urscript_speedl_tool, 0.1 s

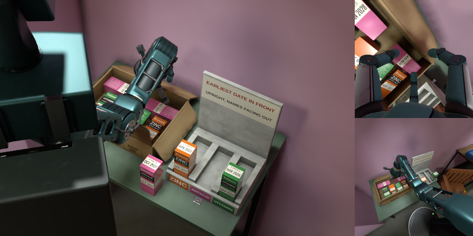R -22 1100 1072, 26 93 26, 96 -21 -20, 72, tips 0 -44 152, 38 22 152, -38 22 152. Camera 2002, 2 76 65, 100 -3 0

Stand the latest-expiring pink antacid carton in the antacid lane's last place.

speedl(in_tool([-0.006, 0.012, -0.007, 0.15, -0.24, 1.25]), a=5)
rq_move(131)
set_thumb([0.000, 0.000, 0.000])
set_index([0.000, 0.000, 0.000])
set_middle([0.000, 0.000, 0.000])
